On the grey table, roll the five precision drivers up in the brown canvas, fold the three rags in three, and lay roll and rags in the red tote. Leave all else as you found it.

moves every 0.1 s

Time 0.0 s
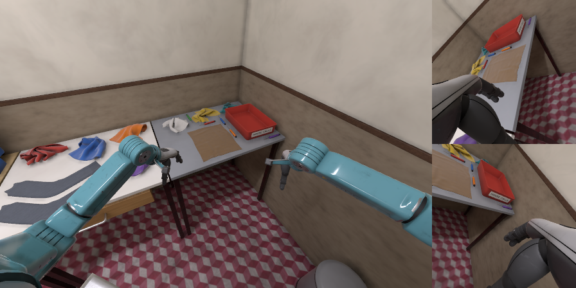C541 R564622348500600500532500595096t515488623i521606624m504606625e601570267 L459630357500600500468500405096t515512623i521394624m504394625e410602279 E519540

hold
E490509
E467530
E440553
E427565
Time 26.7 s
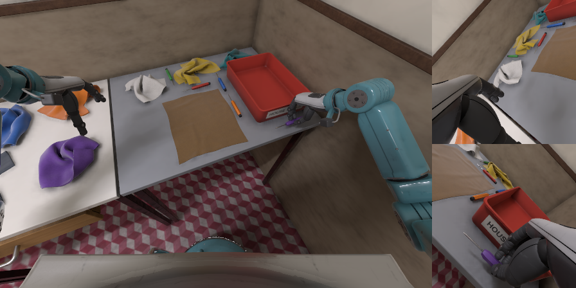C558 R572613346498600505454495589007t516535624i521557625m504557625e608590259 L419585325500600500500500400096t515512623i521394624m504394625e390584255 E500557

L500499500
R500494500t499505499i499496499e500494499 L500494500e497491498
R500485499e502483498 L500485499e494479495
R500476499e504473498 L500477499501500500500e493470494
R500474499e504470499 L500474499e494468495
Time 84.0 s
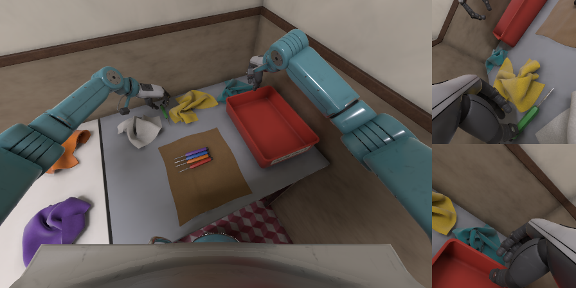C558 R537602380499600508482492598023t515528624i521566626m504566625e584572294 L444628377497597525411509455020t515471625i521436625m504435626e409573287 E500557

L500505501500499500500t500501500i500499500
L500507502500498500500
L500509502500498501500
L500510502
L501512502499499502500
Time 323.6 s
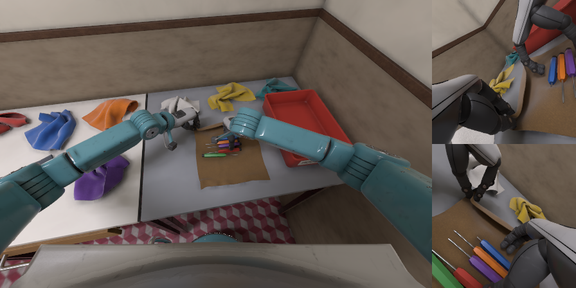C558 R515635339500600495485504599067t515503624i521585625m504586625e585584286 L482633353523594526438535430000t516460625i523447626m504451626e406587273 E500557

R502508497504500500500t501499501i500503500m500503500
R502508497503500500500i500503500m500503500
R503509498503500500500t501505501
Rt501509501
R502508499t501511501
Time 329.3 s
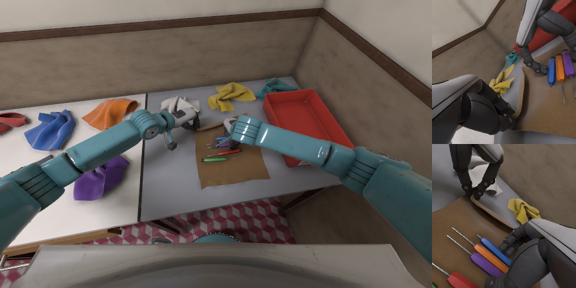C558 R515637340500600502485498599047t515516624i521577625m504578625e586585284 L482633353523594526438534430000t516460625i523447626m504451626e406587273 E500557

Rt500505500i500497500m500498500
Rt500499500i500499500
Rt500503500i500497500m500498500
Rt500504499i500496499m500497499
R500500499
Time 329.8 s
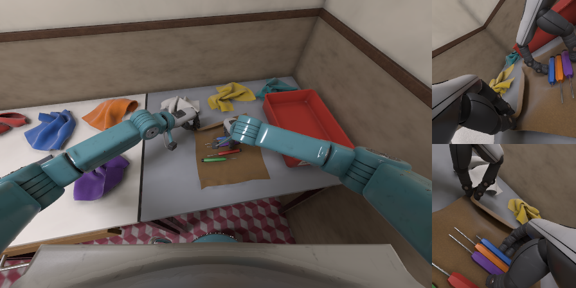C558 R515637340500600502485498599041t515519624i521574625m504576625e586585284 L482633353523594526438534430000t516460625i523447626m504451626e406587273 E500557

Ri500497500m500498500
Rt500504500i500497500m500498500
hold
Rm500498500
Rt500504500i500496500m500498500
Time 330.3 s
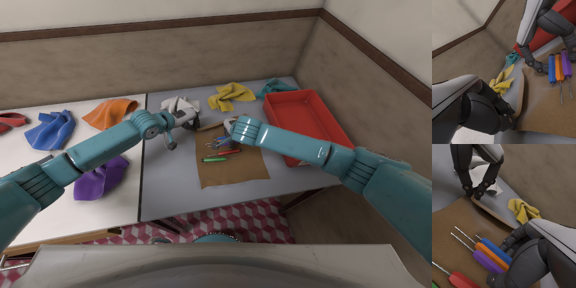C558 R515637339500600502485498599038t515521624i521573625m504574625e586586284 L482633353523594526438534430000t516460625i523447626m504451626e406587273 E500557

Rt500499500i500501500m500499500
Ri500501500
hold
hold
hold
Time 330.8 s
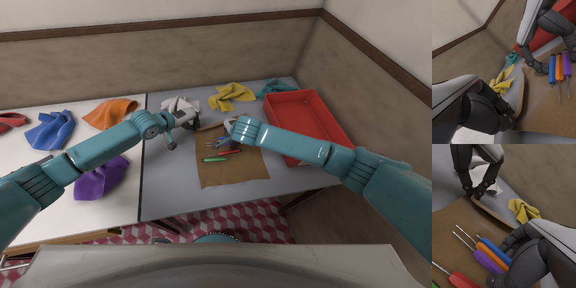C558 R515637339500600502485498599040t515519624i521574625m504574625e586586284 L482633353523594526438534430000t516460625i523447626m504451626e406587273 E500557

hold
hold
R500499501t500501500i500499500
R500498501t500504500i500498500
R501498500t500506499i500497500m500499500
R501498500
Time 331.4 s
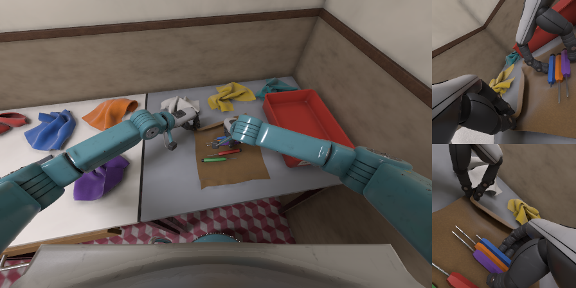C558 R515636340500600502485498599038t515520624i521574625m504574625e587585284 L482633353523594526438534430000t516460625i523447626m504451626e406587273 E500557

R503499500t500506499i500496499m500498500
R506499501
R507500501
R507501501t500499500i500499500
R507501501
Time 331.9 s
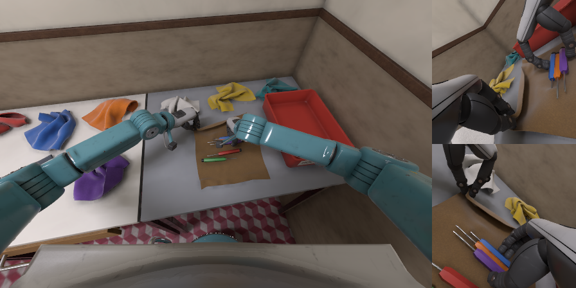C558 R519636340500600502485498599035t515522624i521572625m504572625e589585283 L482633353523594526438534430000t516460625i523447626m504451626e406587273 E500557

R507500501
R507500501
R508500501
R507500501t500501500e507496500
R507500501
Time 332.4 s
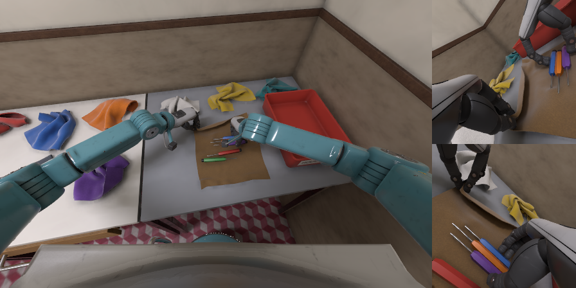C558 R522636341500600502485499599037t515520624i521572625m504572625e592584283 L482633353523594526438534430000t516460625i523447626m504451626e406587273 E500557

R507500502
R507500502
R507500501
R507500501
Rt500502500
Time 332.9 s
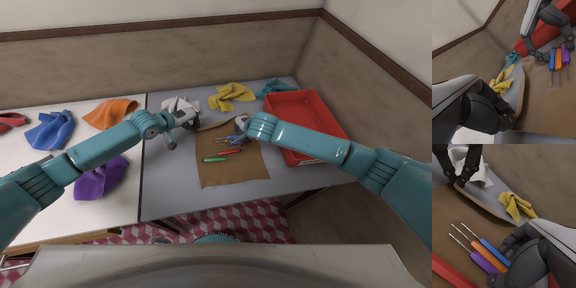C558 R526635341500600502485498599037t515520624i521573625m504572625e595583282 L482633353523594526438534430000t516460625i523447626m504451626e406587273 E500557

hold
Rt500503500
hold
hold
R501500502
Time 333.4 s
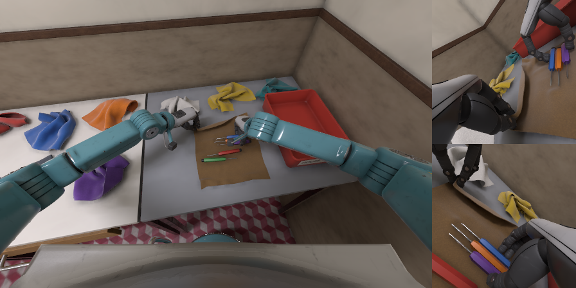C558 R526635342500600502485499599037t515520625i521573625m504573625e595583282 L482633353523594526438534430000t516460625i523447626m504451626e406587273 E500557

R501500505500499500500
R502500507499498500500t501503500
R502501508499498500500t501504500
R502501506
R501501504499499500500i500498501
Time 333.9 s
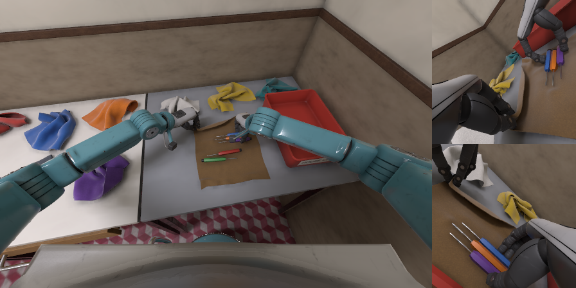C558 R527636345500600500482500598037t516521625i521573625m504573625e595582283 L482633353523594526438534430000t516460625i523447626m504451626e406587273 E500557

R501502503
R501502501t500504499
R501503500t499504499
Rt499502499i500499499m499501500
Rt499500499i500501499m499503500
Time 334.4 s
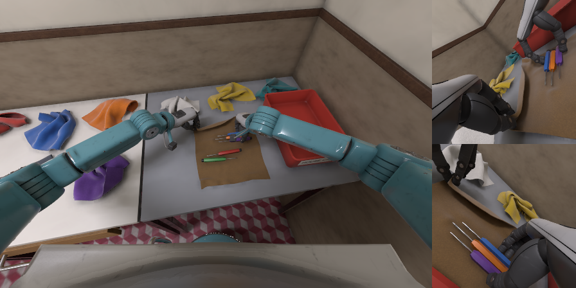C558 R527636345500600500482500598038t515520624i521573626m504574625e595581283 L482633353523594526438534430000t516460625i523447626m504451626e406587273 E500557

Rt499500500i499502499m500503500
Rt499499500
Rt500498500i500502499m501502500
Rt500495500i500504500m500503500
hold
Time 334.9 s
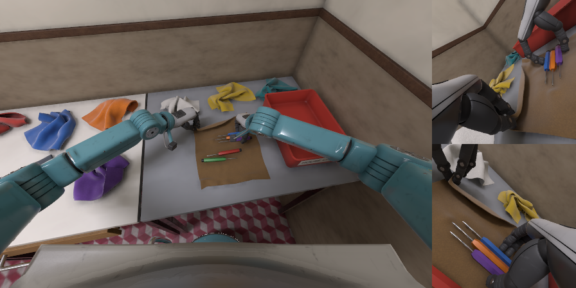C558 R527636345500600500482500598046t515517624i521578625m504578625e594582283 L482633353523594526438534430000t516460625i523447626m504451626e406587273 E500557

hold
R500499500t500497500m500502500
R500498500i500501500
R500496500
R500494500
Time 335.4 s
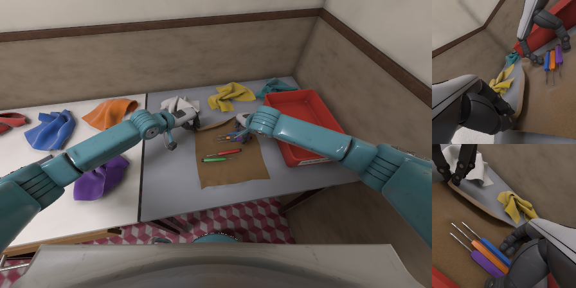C558 R527635345500600500482500598051t515514624i521580625m504580625e595581283 L482633353523594526438534430000t516460625i523447626m504451626e406587273 E500557

R499491499
R498489498
R497488496t501501500m500499500
R496491494i500499500
R495494493t500503500i500497500m500497500
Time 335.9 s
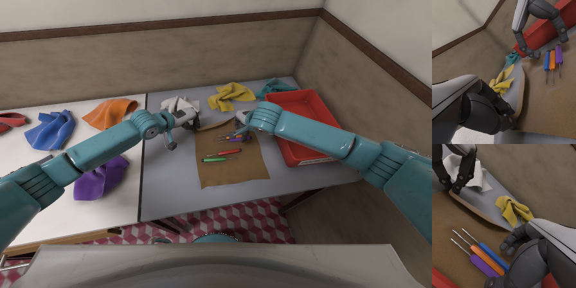C558 R526630343500600500482500598050t515514624i521579625m504579625e595580284 L482633353523594526438534430000t516460625i523447626m504451626e406587273 E500557

R493496490500499500500t500503500i500498500m500499500
R491498488t500505500i500497500m500498500
R490499486500499500500i501497500m500497500e498501501
R489499485500499500500i500497500m500498500
R489498485500499500500t500501500i500498500m500498500
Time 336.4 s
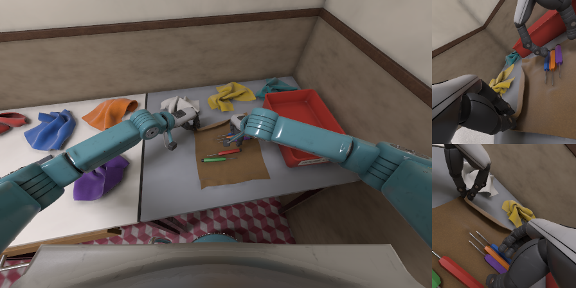C558 R521629337500600500480500598042t515519624i521575625m504576625e594581284 L482633353523594526438534430000t516460625i523447626m504451626e406587273 E500557

R489499484500499500500t500504500i500495500m500495500
R490500486500499500500
R490502487t500504500i500495500m500495500
R492504488t500501500i500499500m500499500
R494506489501500500500t500503499i500497499m500498499
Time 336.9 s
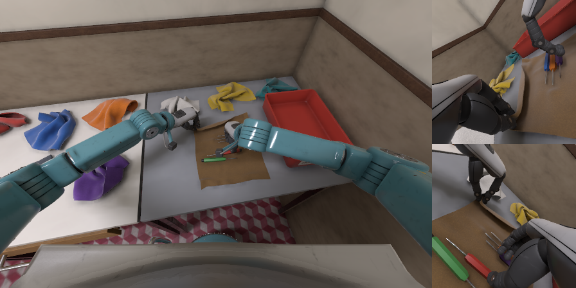C558 R516630329500600500479500598033t516523624i521570625m504571625e592584283 L482633353523594526438534430000t516460625i523447626m504451626e406587273 E500557

R496506492t500501500i500498500m500497500
R497506494501500500500i500499500m500499500
Rt500503500i500498500m500499500
R499501499t500501500i500499500m500499500
R499500500t500502500
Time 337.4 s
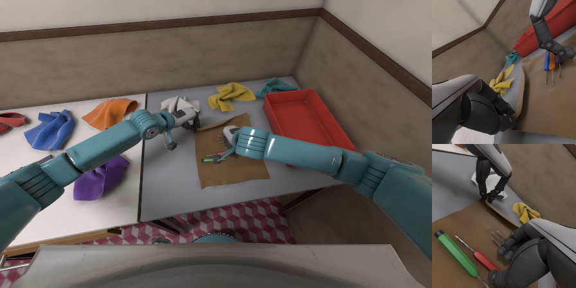C558 R515632327500600502479498598027t516525624i521567625m504568625e591586282 L482633353523594526438534430000t516460625i523447626m504451626e406587273 E500557

Rt500504500i500497500m500498500
Rt499500500i501500500m500499500
R500501500t499500500i500501500
R500503500i500501500
R500505500
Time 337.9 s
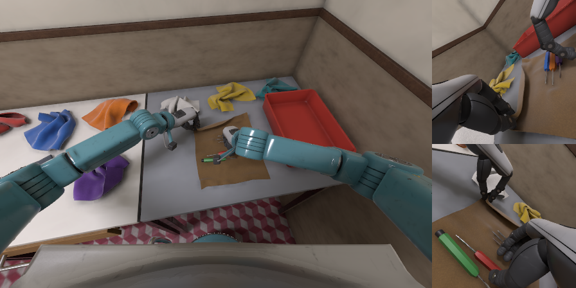C558 R515632327500600502479498598026t515526624i521567625m504567625e591586281 L482633353523594526438534430000t516460625i523447626m504451626e406587273 E500557

R500507500i500501500
R500507500t500504500i500498500m500499500
R500507499t500501500i500499500
R499506499t500503500i500498500
R499505499t500499500i500501500
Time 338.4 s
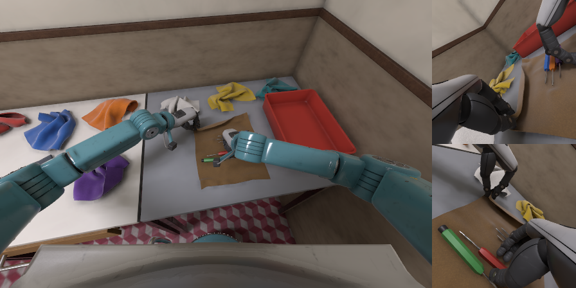C558 R514636327500600502479498598023t515528624i521566625m504566625e591587280 L482633353523594526438534430000t516460625i523447626m504451626e406587273 E500557

Ri500501500
hold
Rt500502500i500498500m500498500
Ri500499500m500499500
Rt501506498i500496499m500498499
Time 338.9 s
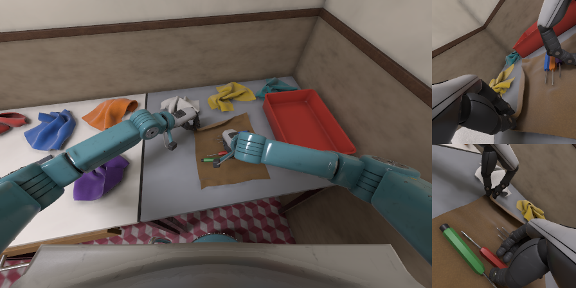C558 R514636326500600502479498598021t515530624i521566625m504565625e590587280 L482633353523594526438534430000t516460625i523447626m504451626e406587273 E500557

Rt500499500i500501500m500500501
Rt500502500i500498500m500499500
Rt499498501i500500501
Rt500502501i500496501m500497500
Rt500502500i500499500m500498500
Rt500501500i500497500
Rt500501500m500499500
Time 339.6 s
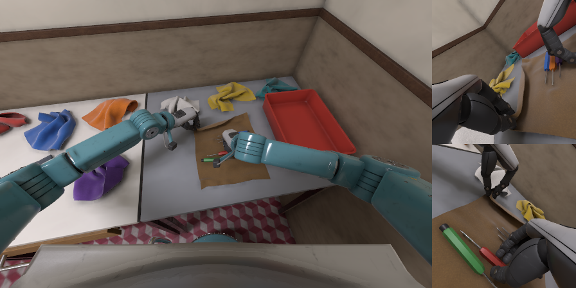C558 R514636326500600502479498598016t515532624i521562626m504562625e590587280 L482633353523594526438534430000t516460625i523447626m504451626e406587273 E500557

Rt500502500i500497500m500497500
Rm500499500
Rt500506498i500495498m500498499
Rt500508498i500495498m500498499
Ri500495498m500497499
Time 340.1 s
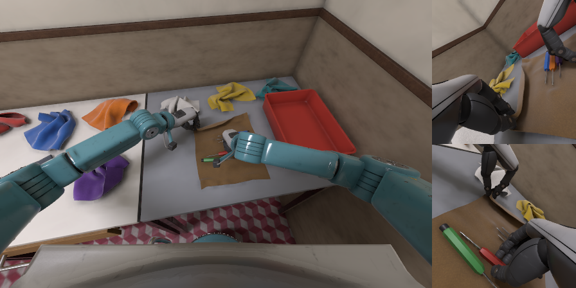C558 R514636326500600502479498598011t515534624i521559625m504561625e590587280 L482633353523594526438534430000t516460625i523447626m504451626e406587273 E500557

Rt501505499i500497499
hold
Rm500498499
Ri499496499
R500497501
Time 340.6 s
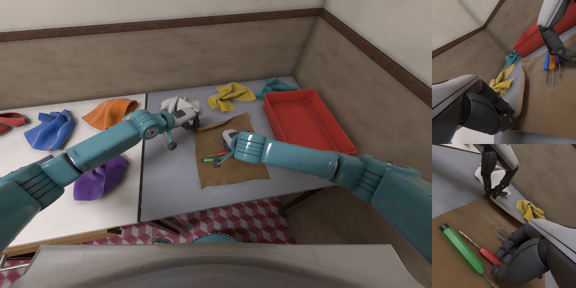C558 R514636326500600502479498598010t515534624i522559625m504560625e590587280 L482633353523594526438534430000t516460625i523447626m504451626e406587273 E500557

R500494501
R500492501
R500491501t500504499
R499491501e501494505
R499492501t500503499i500499500m500499500
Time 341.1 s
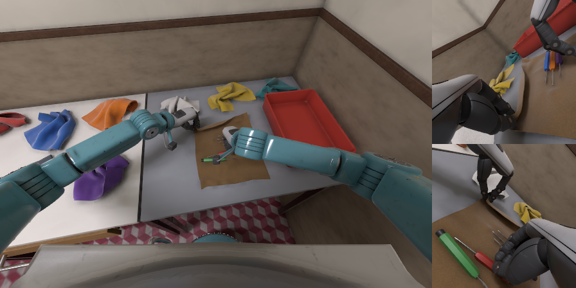C558 R514632327500600502479498598002t516540623i521555624m504558624e591586282 L482633353523594526438534430000t516460625i523447626m504451626e406587273 E500557

Rt499496501i500503501m500502501
Rt499495501m500501501
Rt499495502
Rt500497501
Rt500496501i501504501m500503501
R500500499500499500500m500503500
